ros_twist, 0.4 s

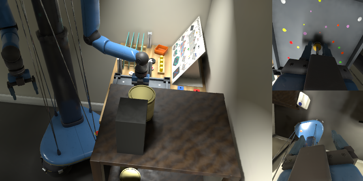R 233 -215 163, 14 0 -99, 0 -100 0, 94. L 339 366 43, 15 -8 -99, -50 -87 0, 39. Base. Camera 1264 -96 1043, -66 31 -69, 41 91 2

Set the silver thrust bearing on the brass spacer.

right_twist: {linear: {x: 0.000, y: 0.000, z: 0.000}, angular: {x: 0.00, y: 0.00, z: 0.00}}
right_gripper: {position: 0.094}
left_twist: {linear: {x: -0.001, y: 0.000, z: 0.190}, angular: {x: 0.00, y: 0.00, z: 0.00}}
left_gripper: {position: 0.043}
cmd_vel: {linear: {x: 0.000, y: 0.000}, angular: {z: 0.000}}
